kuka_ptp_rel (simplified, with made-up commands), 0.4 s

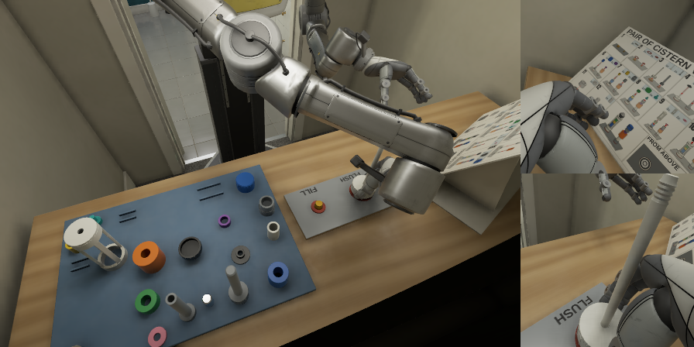R joints 74 -10 -61 25 104 -84 -71, 557 165 42, -30 -16 -94, -47 88 0, 51, tips 13 17 134, 26 84 135, 7 84 135, -11 44 70. L joints -32 18 -20 132 -54 -60 141, 399 362 133, 89 -6 -46, -7 -100 0, 104, tips 9 10 133, 25 -112 135, 6 -113 135, -11 -113 131. Torso joints 785. Base. Camera 845 -191 600, -59 18 -79, 33 94 -3

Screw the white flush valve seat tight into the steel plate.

R: PTP_REL {A1 -1.12, A2 2.67, A3 -1.73, A4 5.73, A5 0.98, A6 1.86, A7 3.33}
R: GRIP(36.2)
R: SET_thumb({thumb_x 0.2, thumb_y 1.2, thumb_z -0.2})
R: SET_index({index_x -0.3, index_y -2.3, index_z -0.4})
R: SET_middle({middle_x 0.0, middle_y -2.5, middle_z -0.5})
R: SET_ring({ring_x 0.0, ring_y 0.1, ring_z -2.8})
L: PTP_REL {A1 -0.03, A2 -0.02, A3 -0.03, A4 0.00, A5 -0.07, A6 0.02, A7 0.02}
